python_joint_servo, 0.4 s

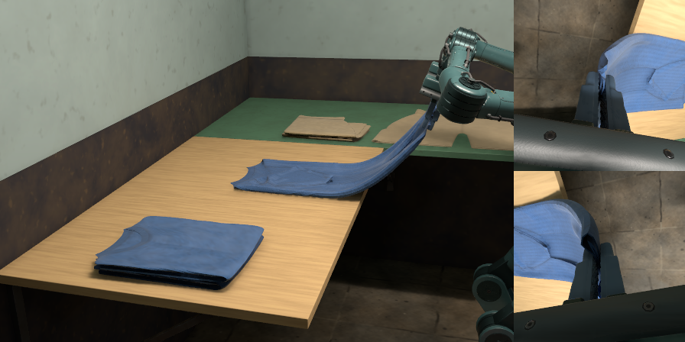R joints 103 36 -78 127 91 -100 0, 375 -103 1030, 34 -1 -94, -94 0 -34, 5. L joints 103 38 -77 127 91 -101 -2, 378 110 1031, 33 0 -94, 94 0 33, 5. Torso joints 331. Base. Camera 301 1832 1489, 29 -90 -33, -95 -30 -3
right.servo_j([1.803, 0.634, -1.353, 2.212, 1.587, -1.752, -0.001])
right.gripper.move(0.005)
left.servo_j([1.792, 0.660, -1.342, 2.209, 1.587, -1.755, -0.027])
left.gripper.move(0.005)
torso.move(0.331)
base.move(0.000, 0.000, 0.000)

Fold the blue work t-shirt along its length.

right.servo_j([1.937, 0.614, -1.376, 2.048, 1.845, -1.772, -0.096])
right.gripper.move(0.007)
left.servo_j([1.921, 0.635, -1.359, 2.043, 1.841, -1.785, -0.116])
left.gripper.move(0.000)
